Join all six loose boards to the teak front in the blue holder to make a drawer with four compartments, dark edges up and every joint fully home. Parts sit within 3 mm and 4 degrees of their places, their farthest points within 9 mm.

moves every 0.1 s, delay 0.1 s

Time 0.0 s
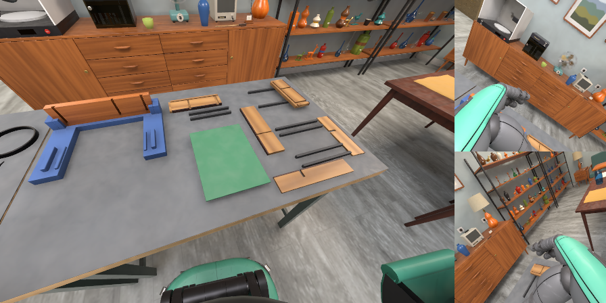C551 R543501339451544575582495557096t515488623i521606624m504606625r487607622l472604602e617524274 L432508315557536574580497440096t515512623i521394624m504394625r487393622l472396602e379553229 E490540

hold
R500496499 L500497499
R500489498e498495501 L500489498e503496503
R501481497501500500500e498488499 L500481498501500500500e507490504
R501475497e498482498 L501474498e507484504
R500473498e495481501 L501473498e507481507
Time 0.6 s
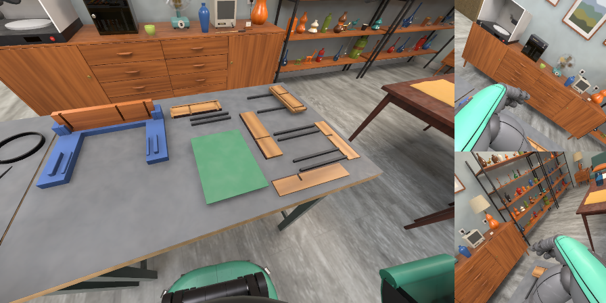C550 R543500341451543576582495557096t515488623i521606624m504606625r487607622l472604602e616527278 L431507317557535574580497440096t515512623i521394624m504394625r487393622l472396602e380555233 E490540

R500476500e496481500 L500476499e506482504
R499481501e499482497 L500481501e506484501
R500482501e499482497 L500482502e506485501
R500480501e499482497 L500481501e507485502
R500482501e499482497 L500483500e507486501
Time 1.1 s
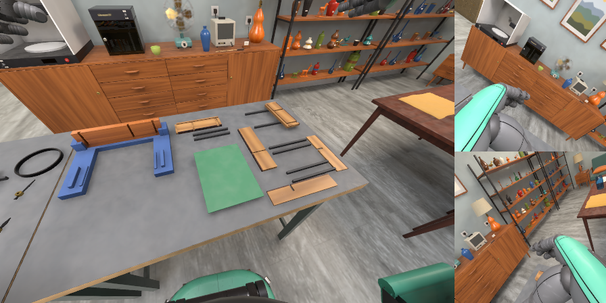C547 R542501346451543576582495557096t515488623i521606624m504606625r487607622l472604602e614531282 L431508322557535574580497440096t515512623i521394624m504394625r487393622l472396602e382560239 E490540

R500484501e499483497 L500484501e507487502
R500486501e499485498 L500485502499500500500e509490503
R500491502499500500500e500487496 L500491502e510495501
Le508501501
R500501501 L500501500
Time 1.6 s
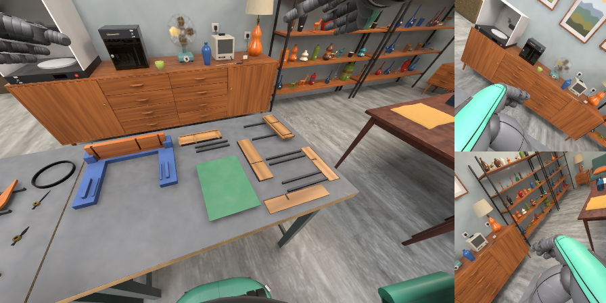C545 R541505351451544575582495557096t515488623i521606624m504606625r487607622l472604602e613533284 L430513326557536574580497440096t515512623i521394624m504394625r487393622l472396602e385566244 E490540

hold
hold
hold
B500499502
B498493511
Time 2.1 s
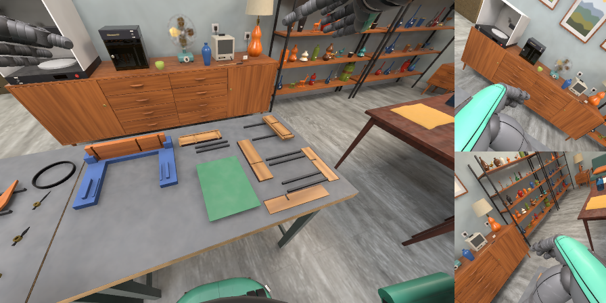C545 R541506351451544575582495557096t515488623i521606624m504606625r487607622l472604602e613533284 L430513326557536574580497440096t515512623i521394624m504394625r487393622l472396602e386566245 E490540

B496483524
B495473538
B494465549
B492459558
B492455565
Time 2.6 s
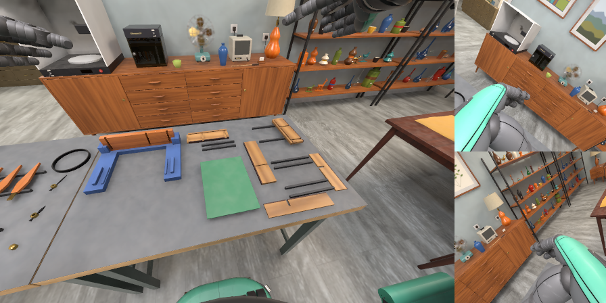C545 R541506351451544575582495557096t515488623i521606624m504606625r487607622l472604602e613533284 L430513326557536574580497440096t515512623i521394624m504394625r487393622l472396602e386566245 E490540

B492453568
B492453568
R500500501 B492455564
B493460557
B494467548
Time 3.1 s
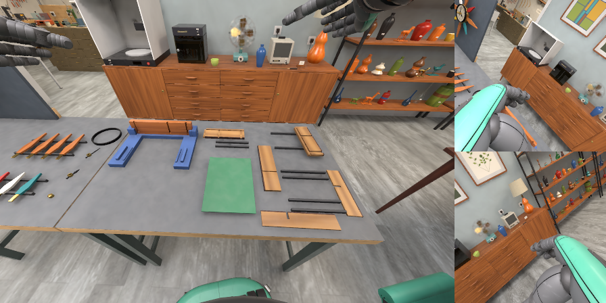C545 R541506351451544575582495557096t515488623i521606624m504606625r487607622l472604602e612533284 L430513326557536574580497440096t515512623i521394624m504394625r487393622l472396602e385566245 E490540

B495476536
L496501501 B497485523
hold
hold
hold
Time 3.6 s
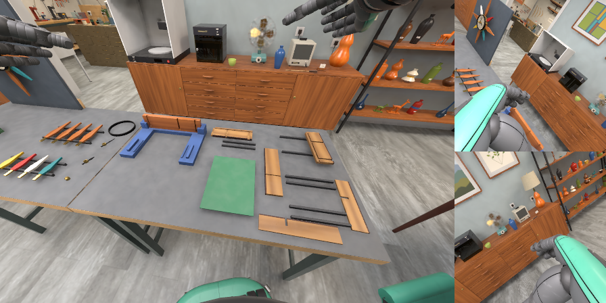C545 R541505351451544575582495557096t515488623i521606624m504606625r487607622l472604602e612533284 L430513327557536574580497440096t515512623i521394624m504394625r487393622l472396602e386566245 E490540

hold
hold
hold
hold
hold
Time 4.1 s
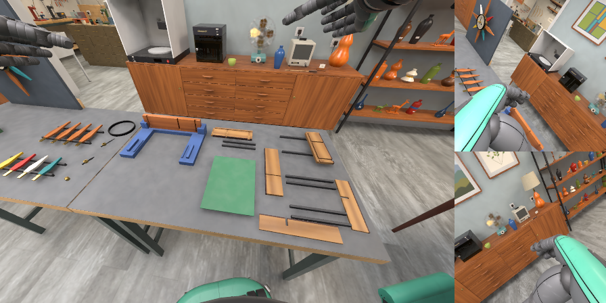C545 R541505351451544575582495557096t515488623i521606624m504606625r487607622l472604602e612533284 L430513327557536574580497440096t515512623i521394624m504394625r487393622l472396602e386566245 E490540

hold
hold
Li501500500r500511501l500502501
Li502500500m501500500r500542494l502524507
Lm502500500r502564467l506554496
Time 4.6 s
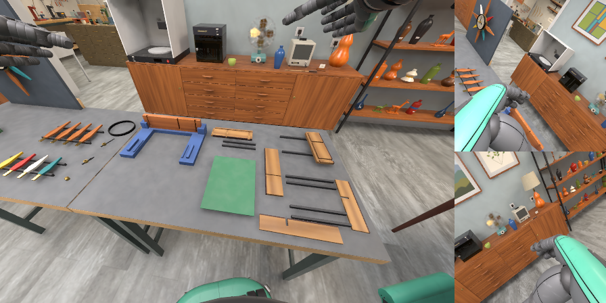C545 R541505351451544575582495557096t515488623i521606624m504606625r487607622l472604602e613533284 L430513327557536574580497440096t515512623i522395624m504394625r487400622l472397603e386566245 E490540

Li502500500r503552448l507562468
Lr502525453l504539454
Lr501504475l501512464
Ll500500483
Lr500500497
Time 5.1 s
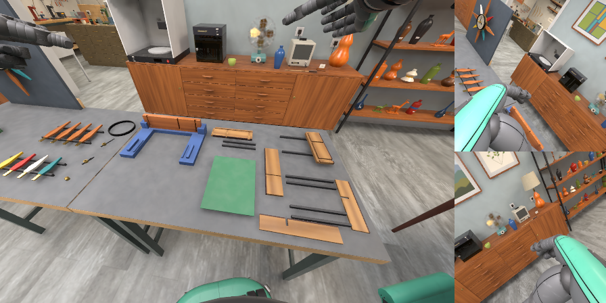C545 R541505351451544575582495557096t515488623i521606624m504606625r487607622l472604602e613533284 L430513327557536574580497440096t515512623i524395624m506394625r490460568l478461564e386566245 E490540

L500500501l501500497
L502503503498500499500
L505507508496501497500
L509511514494502496500
L513516520491502495500
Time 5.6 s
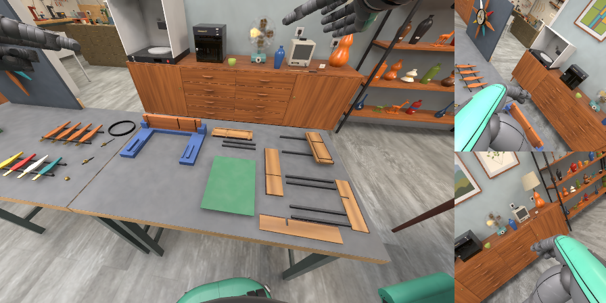C545 R541505351451544575582495557096t515488623i521606624m504606625r487607622l472604602e613533284 L432516330559538571579491439096t515512623i524395624m506394625r490460566l479461560e387566247 E490540

L518521523489502494500
L524526526487502494500
L531530528485502495500e513494526
L536534528483502497500e514489527
L539537526481501499500e517488529
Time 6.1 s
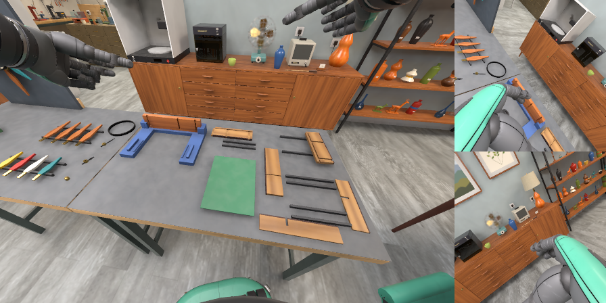C545 R541505351451544575582495557096t515488623i521606624m504606625r487607622l472604602e613533284 L446531343566548558575468442096t515512623i524395624m506394625r490460566l479461560e394563260 E490540

L542539523481500502500e520486530
L542542520482499505500e521483529
L539542517483497508500e521480528
L533541514484496512500e522478527
L525539511486494515500e523477524
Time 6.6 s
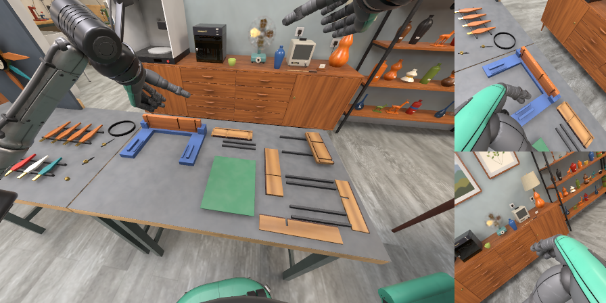C545 R541505351451544575582495557096t515488623i521606624m504606625r487607622l472604602e613533284 L467555353557572540581460458096t515512623i524395624m506394625r490460566l479461560e405554276 E490540

L517534509489493516500e522476521
L510529508492492517500e521477518
L503525507494491517500e520478515
L497518507497491517500e518479512
L493512506498492515500e515481509
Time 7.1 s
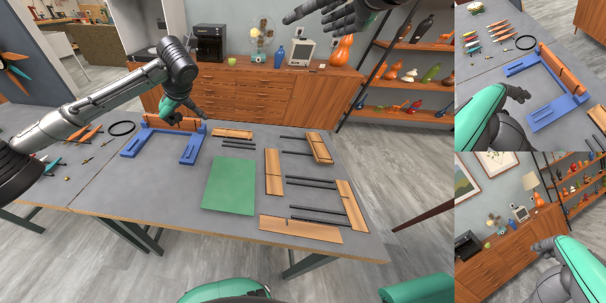C545 R541505351451544575582495557096t515488623i521606624m504606625r487607622l472604602e612533284 L469571358525590535596483476096t515512623i524395624m506394625r490460566l479461560e416542285 E490540

L491508505499493513500e513485507
L492504505501494511500e511488505
L494502503501495508500e509491504
L496500502501497504500
hold
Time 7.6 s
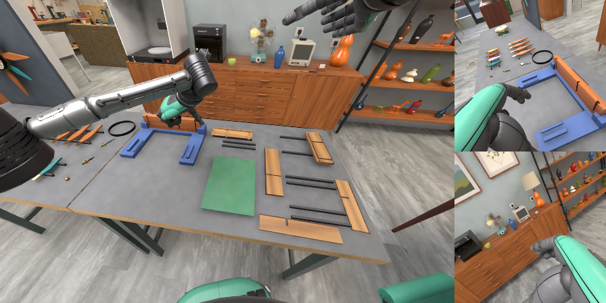C545 R541506351451544575582495557096t515488623i521606624m504606625r487607622l472604602e613533284 L465573360505593537599500486096t515512623i524395624m506394625r490460566l479461560e421536287 E490540

hold
hold
B502504500
B506515501
B512529501
B516539501
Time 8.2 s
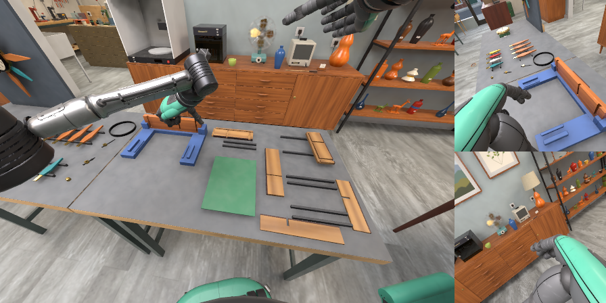C545 R541506351450543575582496557096t515488623i521606624m504606625r487607622l472604602e608533285 L465573360504593538599501486096t515512623i524395624m506394625r490460566l479461560e417536288 E490540

B517540502
B514532502
L503499499 B507517501
hold
hold
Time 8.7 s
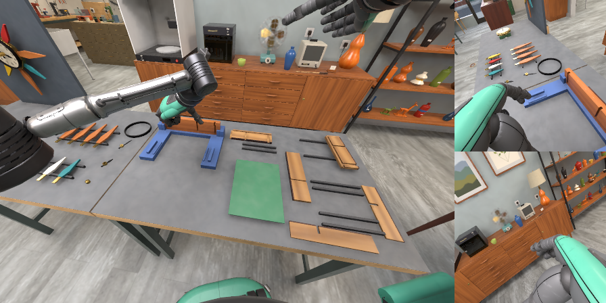C545 R541505351451545575582494557096t515488623i521606624m504606625r487607622l472604602e616533284 L465574360506593537599499486096t515512623i524395624m506394625r490460566l479461560e425536286 E490540

L506497498500500501500
hold
hold
hold
hold
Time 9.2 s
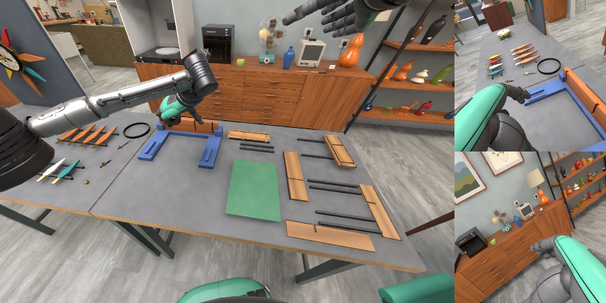C545 R541505351451544575582495557096t515488623i521606624m504606625r487607622l472604602e613533284 L465573360505593537599500486096t515512623i524395624m506394625r490460566l479461560e422536287 E490540

hold
hold
R507509501497502499500t500501500i500499500m500499500r500499500l500499500 L501501499498503500500
R514519504494504498500t500505501i500495501m500495500r500495500l500497502 L502503499495507500500
R523528506491505498500t500504501i500495501 L505505498493511500500
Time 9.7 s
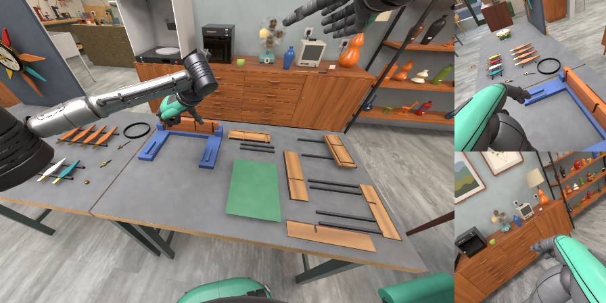C545 R542507351452545575583496556096t515488623i521605624m504606625r487607622l472604602e613533284 L465573360506593536599500485096t515512623i524395624m506394625r490460566l479461560e421536287 E490540

R530534506489506498500t500505501i500495501m500495500r500495500 L508506497492514500500
R534537506488507498500t500505501m500500501r500497500l500497502 L509506496491515500500
R534538507487508497500t500509502i500496501m500499500 L509506496490515501500
R533539508487508497500t500502500i500499500 L508505496491516501500
R533539508487507497500t500504501i500498501m500497500 L508505496492516500500
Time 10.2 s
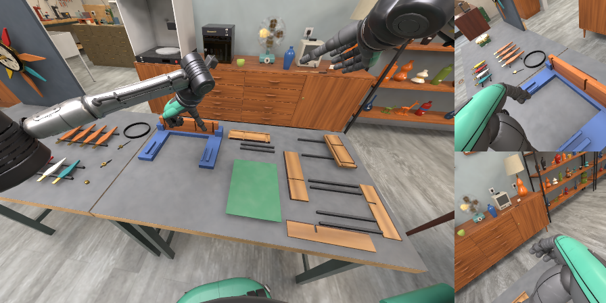C545 R560528355464563568589503545086t515498625i521598626m504601626r488600622l472599605e621535271 L470577358512598516591496459096t515512623i524395624m506394625r490460566l479461560e420537287 E490540

R534539508487507497500t500507501i500497501m500497500 L507505496492516500500
R534539507487508497500t500496499i500501499m500499500 L508505496492516500500e498497499
R533539508487508497500i500502499 L508504496493517500500
R534539508487508497500 L506503496493517500500
R533540508487508497500 L506504496493517500500
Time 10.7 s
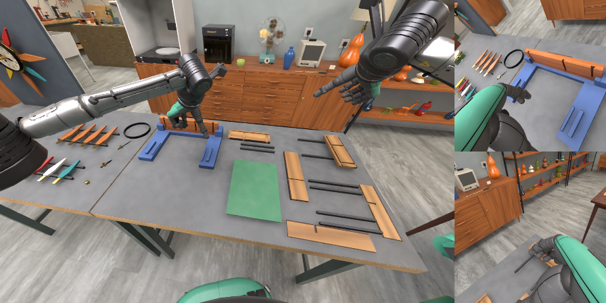C545 R579550359476580555595508530087t515496625i521598626m504599625r488600622l472599605e623535266 L474580355514599497574488434096t515512623i524395624m506394625r490460566l479461560e419536287 E490540

R533539508487508497500t500499500 L506503496494517500500
R533539508487507497500 L507502496495517500500
R534539508488507497500 L507502496495517499500
R534540508488508497500 L506502496495518499500
R534540509488508497500 L505501496496518500500
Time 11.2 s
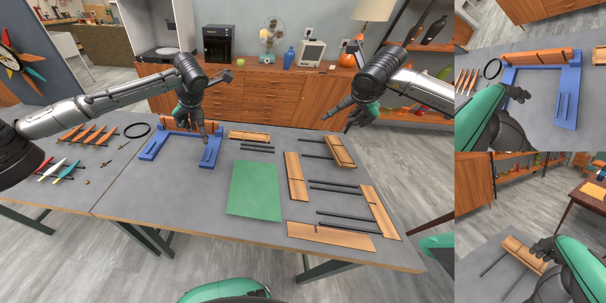C545 R598573363487592537599508515090t515494624i521599625m504599625r488600622l472599605e622539269 L478582352511598482549479415096t515512623i524395624m506394625r490460566l479461560e418537286 E490540

R533539509487508497500 L505501497497518500500e497498499
R533539509487507497500 L505502497497517500500e497498499
R533540508488507496500 L504501497497517499500
R533539508488508496500 L504500497498518499500
R530535508489507497500 L504500497499518499500
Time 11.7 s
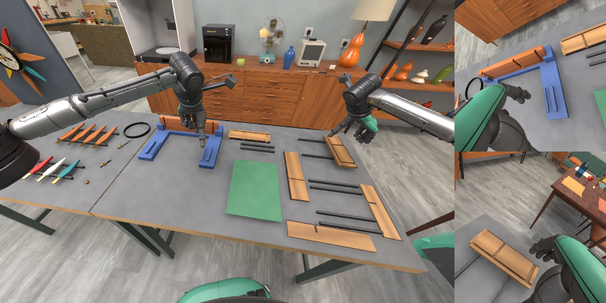C545 R616595366496599515600504500090t515494624i521599625m504599625r488600622l472599605e616546278 L480582350504596473519473405096t515512623i524395624m506394625r490460566l479461560e416537285 E490540

R526530507491506498500 L505500497499518499500
R520524505493504498500 L504500498499518500500
R515517504495503498500 L503500498500518500500
R508508503 L503500498501518499500
R502501501500501499500 L503499498501518499500
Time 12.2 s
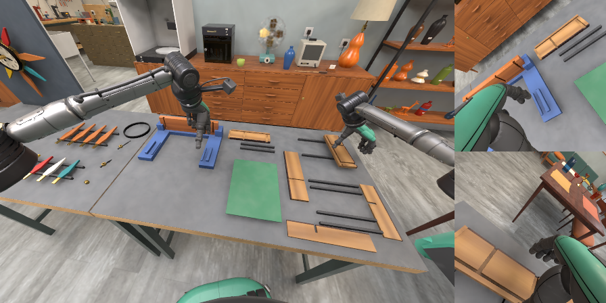C545 R628609369499600500600501491090t515494624i521599625m504599625r488600622l472599605e608551286 L482582349495596472485472405096t515512623i524395624m506394625r490460566l479461560e415539284 E490540

L503499499501518499500e498499499
L502499500502518499500
L502499500503518499500
L503499500503518499500
L503498500504517499500
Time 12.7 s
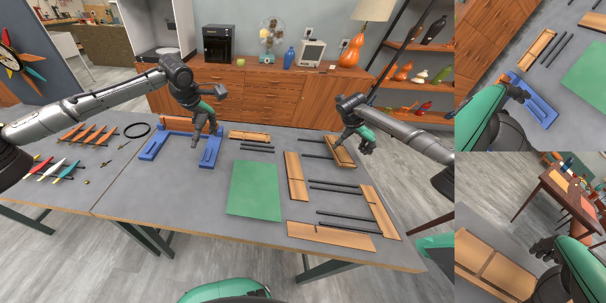C545 R628609369500600500600500490090t515494624i521599625m504599625r488600622l472599605e608551286 L483582349488597478454475415096t515512623i524395624m506394625r490460566l479461560e413540284 E490540

L502498501505517499500
L502498501505518499500
L501498502505517499500
L501498503506517499500
L502497503506517499500
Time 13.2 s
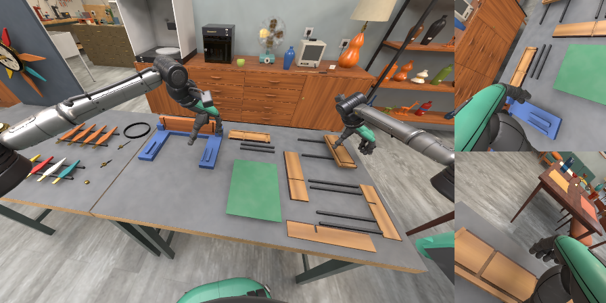C545 R628609369500600500600500490090t515494624i521599625m504599625r488600622l472599605e608551286 L484582350485598492428483433096t515512623i524395624m506394625r490460566l479461560e412542283 E490540

L502497503507517499500
L502497503507516499500e496500498
L502497503508516499500
L501496504509516499500
L501496505509516499500
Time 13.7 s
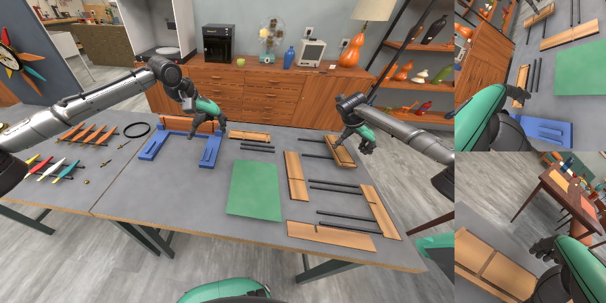C545 R628608369500600500600500490090t515494624i521599625m504599625r488600622l472599605e609551286 L485580352486599508411491454096t515512623i524395624m506394625r490460566l479461560e411542282 E490540

L501496505510515499500
L501496505510515500500
L501495505511515500500
L501495506511514499500
L501495506511514499500
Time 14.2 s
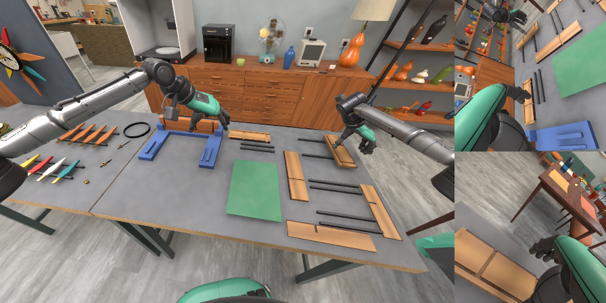C545 R628608369500600500600500490090t515494624i521599625m504599625r488600622l472599605e608551286 L486577356493595532401499484096t515512623i524395624m506394625r490460566l479461560e409545280 E490540

L500495506512513499500
L500494506513512500500
L500494506511511500500
L501494505510510500500
L501496504508508500500
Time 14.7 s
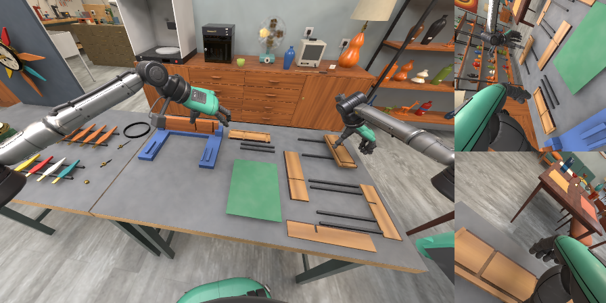C545 R628608369500600500600500490090t515494624i521599625m504599625r488600622l472599605e609551286 L487575360503587550400501505096t515512623i524395624m506394625r490460566l479461560e408547279 E490540

L500497503506506500500
hold
hold
hold
R499510500t500503500i500498500r500496500l501497501 L500500500500500500500
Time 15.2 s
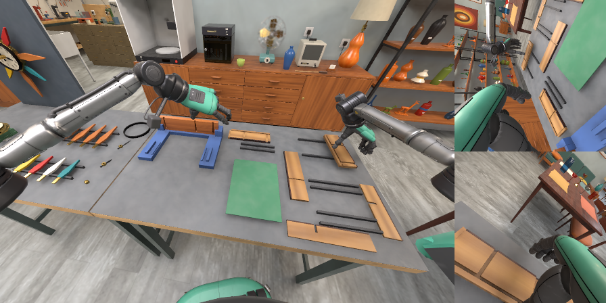C545 R628608369500600500600500490090t515494624i521599625m504599625r488600622l472599605e609551286 L487573362508582557401500514096t515512623i524395624m506394625r490460566l479461560e408549279 E490540

R499519500t500509502i500496501m500498500
R499522500t500502500i500498500r500498500l500501500
R500519500t500505501i500498500r500499500l500500501
R500516500t500515501i500492501m500496500
R500512500t500499500i500501500m500499500
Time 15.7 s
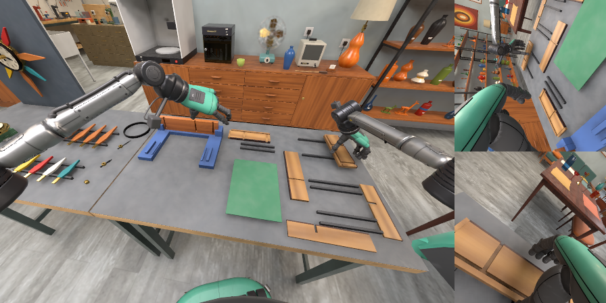C545 R628618369500600500600500490081t515500625i521595626m504597625r488596622l472598606e606554287 L487573362508582557401500514096t515512623i524395624m506394625r490460566l479461560e408549279 E490540

R500506500t500506500i500496500m500497500
Rt501514499i500492500m500495500
Rt501517499m500494500
Rt500492498i500505499m500501500
R502503499499500499500t500488498i500507499
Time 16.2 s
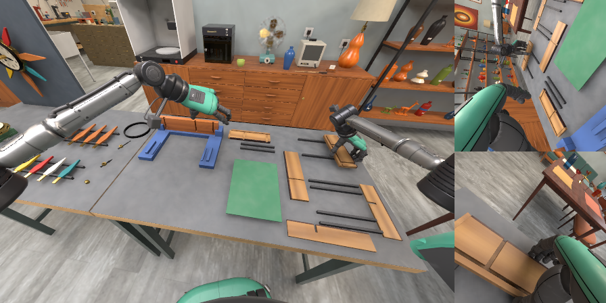C545 R628619369499600501600501490067t515509626i521590626m504591625r488596622l473595607e606555287 L487573362508582557401500514096t515512623i524395624m506394625r490460566l479461560e408549279 E490540

Rt501494499i500502499m500499500r500498500l500498501
Rt501514500i500491501m500492500r500492500l500494502
Rt502531498i499482501m500488499r500491500l500494502
R499502500t502537496i499481500m500489499r500492500l500495501
Rt502534494i500483498m500489498l500497500
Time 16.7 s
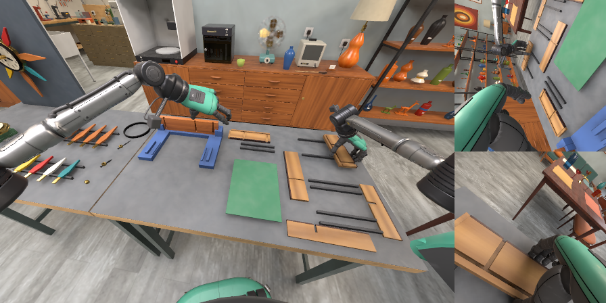C545 R628620369499600500600501490065t515508625i521588626m504588625r488589622l473589609e606555287 L487573362508582557401500514096t515512623i524395624m506394625r490460566l479461560e408549279 E490540

Ri500482498m500488498r500495500l500497500
Rt502534493i500482498
Rt502534494
Rl500499500
hold
hold
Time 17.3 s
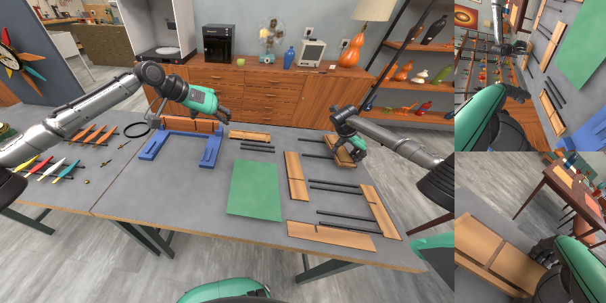C545 R628620369499600500600501490064t515507624i521586626m504587625r487587622l473585609e606555287 L487573362508582557401500514096t515512623i524395624m506394625r490460566l479461560e408549279 E490540

R501495499 L504501496502500503500t500495501i500508501m500505500e498495499
R500487499 L507504492504500506500t500490501i500514501m500511500e497494499
R497475499 L510505487505501509500t500489501i500514501m500512500e498494500
R490470498501501499500 L511507484506501511500t500487500i500511500m500512500e499494501
R474473496502503499500 L513507482508501512500t500488500i500511500m500512500
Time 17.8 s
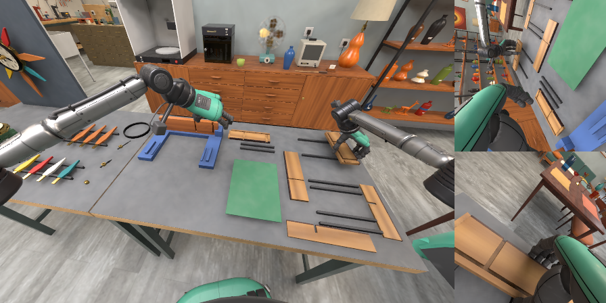C545 R626611369500600500599500490064t515508625i521587626m504587625r487587622l473585609e608552286 L491575357498578562402486515076t515500624i524410626m506406625r490460566l479461560e407546279 E490540

R459481493503504499500 L514508482508501513500t500487500i500511500m500512500
R450489491503504498500 L514509481507500514500t500487500i500511500m500512500
R448493491503505498500 L514510481507500514500t500488500i500505500m500511500
R448495491503505499500e492499509 L515510481508501514500t500497500i500505500m500505500
R448495491503505499500e490493512 L514510481508501514500t500498500m500504500
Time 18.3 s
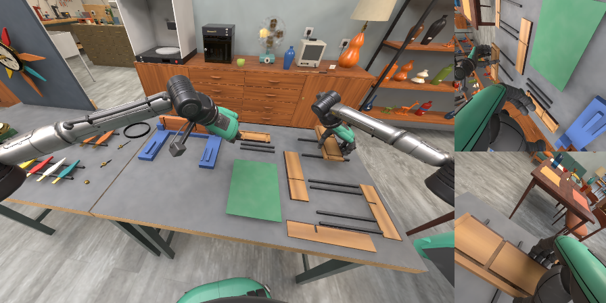C545 R601605364504600506598497481064t515508625i521587626m504587625r487587622l473585609e607552287 L497580348481565573409460512044t515483624i524423626m506424625r490460566l479461560e411543282 E490540

R447494491503505498500e487491515 L514509481508501513500
R447494491503505498500e485490517 L514509482508501513500t500490499i499505499m500505499r500499498l500500498
R447495491503505499500e482484520 L514510482507500514500t499500500i500501500m501500500r500499500l500500499
R447495492503505499500e479479521 L514510482507500514500t500493499i500504499m500504499r500500499l500500499
R448493492503505499500e474478522 L513509481508501514500t500502500i500498500m500499500r500500501l500500501
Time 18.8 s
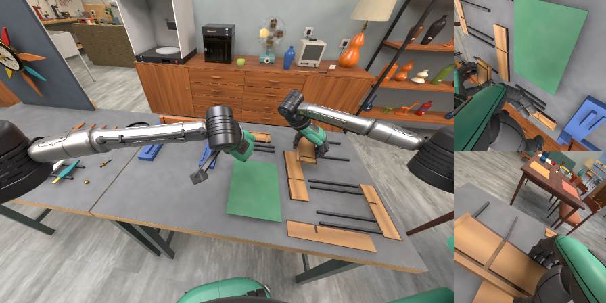C545 R573602360508599512596495472064t515508625i521587626m504587625r487587622l473585609e598545297 L505584338467547582422437505037t515479624i524428625m506426625r490460565l478461559e421541287 E490540

R448494491503505498500e471478521 L513510481508501514500t500501500i500498500
R448493491504505498500e466479521 L513509481508501513500
R448494491503505499500e465482518 L513511482508500513500
R448494491503505499500e460482517 L513510482508500514500
R448494491503505498500t500535494m501490499e456483515 L513510482508501514500
